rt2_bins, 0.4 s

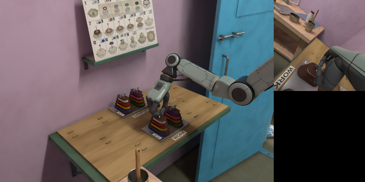R 559 319 112, 0 0 -100, -30 95 0, 5, tips 22 39 128, 24 71 130, 8 54 75, -14 51 68. Base. Camera -330 842 777, 81 -37 -46, -43 -90 -2

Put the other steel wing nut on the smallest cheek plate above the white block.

0 128 128 127 128 128 128 255 128 128 128 128 128 128 128 128 128 128 128 128 128 128 128
